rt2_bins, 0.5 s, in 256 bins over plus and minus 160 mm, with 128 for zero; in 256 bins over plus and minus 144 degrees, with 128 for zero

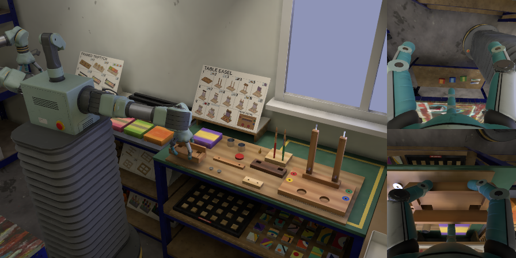R 309 -464 75, 10 -1 -99, 57 82 5, 87, tips 0 -49 147, 40 20 146, -53 30 147. L 242 459 351, 0 0 -100, 48 -88 0, 142, tips 0 82 147, 71 -41 147, -71 -41 147. Base. Camera -1074 -1259 1131, 76 41 -50, 46 -89 -3

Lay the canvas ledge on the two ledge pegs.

0 129 128 129 128 128 128 127 128 128 128 129 125 128 128 130 127 128 128 128 128 128 128 0 128 128 128 128 128 128 128 128 128 128 128 128
